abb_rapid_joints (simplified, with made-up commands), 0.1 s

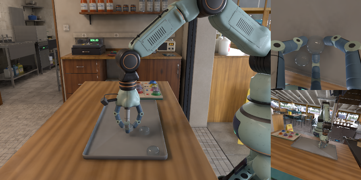R joints -36 43 81 -5 50 109, 466 345 27, 0 0 -100, 34 -94 0, 36, tips 0 -27 146, 22 13 145, -22 13 145. Torso joints 287. Base. Camera 177 991 389, 36 -89 -30, -93 -37 -1
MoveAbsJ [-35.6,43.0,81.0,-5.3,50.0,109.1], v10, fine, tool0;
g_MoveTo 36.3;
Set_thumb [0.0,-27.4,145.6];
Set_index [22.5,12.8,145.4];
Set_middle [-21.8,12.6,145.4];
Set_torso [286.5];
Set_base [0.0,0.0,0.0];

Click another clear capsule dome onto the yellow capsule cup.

MoveAbsJ [-35.0,39.3,81.6,-5.0,53.1,108.1], v200, fine, tool0;
g_MoveTo 21.5;
Set_thumb [0.0,-25.0,144.7];
Set_index [19.0,11.0,144.3];
Set_middle [-18.4,10.5,144.2];
